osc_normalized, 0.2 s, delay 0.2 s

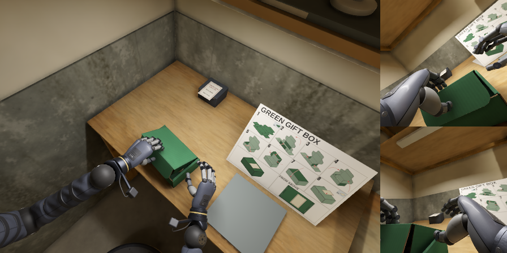R 533 -123 986, 72 63 -29, 62 -40 67, 52, tips 15 13 124, 21 80 125, 4 81 125, -13 81 122, -27 82 109. L 534 35 987, 53 -18 -83, -79 27 -56, 37, tips 15 -20 125, 21 -72 125, 4 -73 125, -13 -71 122, -27 -71 109. Base. Camera 242 -206 1714, 53 20 -83, 40 -92 3

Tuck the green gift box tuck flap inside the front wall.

[0.000, 0.000, 0.000, 0.000, 0.000, 0.000, -0.08, 0.000, 0.000, 0.000, 0.000, 0.000, 0.000, 0.000, 0.000, 0.000, 0.000, 0.000, 0.000, 0.000, 0.000, 0.000, 0.022, -0.009, 0.019, -0.014, -0.063, -0.001, 0.31, -0.001, 0.030, 0.008, 0.000, -0.017, -0.002, 0.000, 0.000, 0.000, 0.000, -0.011, -0.004, 0.000, -0.029, 0.000, 0.000, 0.000, 0.000]
